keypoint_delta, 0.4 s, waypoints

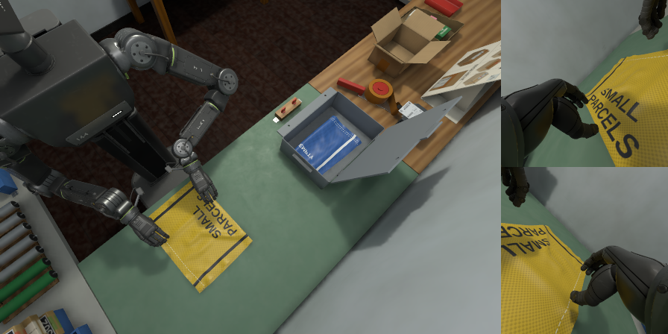R -321 880 76, 33 91 -26, 71 -42 -56, 40, tips 13 13 104, 17 66 105, 3 66 105, -10 66 103, -23 68 92. L -173 881 210, 22 91 -36, -48 42 77, 40, tips 12 -13 104, 18 -65 105, 4 -66 105, -11 -67 103, -24 -68 92. Base. Camera 951, 0 94 35, 100 1 0

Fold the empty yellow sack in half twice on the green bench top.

R494497506498501501504497496t500500500i500501500m500500500r500500500l500499500 L494497506503497495498500502t500500500i500500500l500500501 B412491499
